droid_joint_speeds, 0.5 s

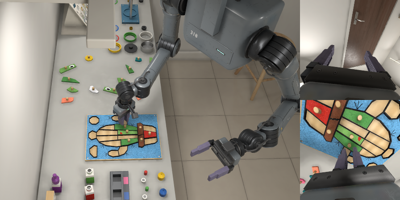R joints -14 5 -19 105 43 -90 66, 325 -204 61, 0 0 -100, 100 1 0, 21. L joints -36 14 22 137 -25 -7 29, 428 296 399, 97 -26 -3, 26 97 0, 94. Torso joints 573. Base. Camera 1075 578 1470, -50 -42 -75, -71 70 8

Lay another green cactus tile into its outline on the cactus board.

[-0.06, -0.20, 0.81, 0.07, -0.28, -0.04, -0.72, 0.78, 0.00, 0.00, 0.00, 0.00, 0.00, 0.00, 0.00, 0.00, 0.000, 0.000, 0.000, 0.000]
